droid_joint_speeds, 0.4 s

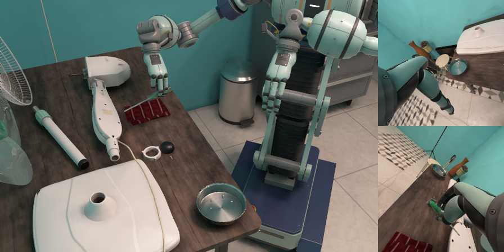R joints 3 48 23 110 -107 89 143, 453 -444 171, 8 -4 -100, 75 66 3, 16, tips 15 32 123, 23 64 125, 6 62 124, -10 42 56. L joints 92 14 -81 107 56 -98 87, 518 -42 298, 0 0 -100, -100 0 0, 96, tips 15 12 123, 21 -106 124, 4 -106 125, -13 -107 122. Torso joints 392. Camera 1496 97 982, -71 -29 -64, -38 93 0

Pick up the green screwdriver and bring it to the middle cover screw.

[0.16, 0.39, 0.15, -0.74, 0.76, 0.41, -0.27, 0.99, 0.000, 0.000, 0.000, 0.000, 0.000, 0.000, 0.000, 0.000, 0.000, 0.000, 0.000, 0.000, 0.00, 0.00, 0.00, 0.00, 0.01, 0.00, 0.00, 0.00, 0.000, 0.000, 0.000, 0.000, 0.000, 0.000, 0.000, 0.000, 0.000, 0.000, 0.000, 0.000, -0.003]
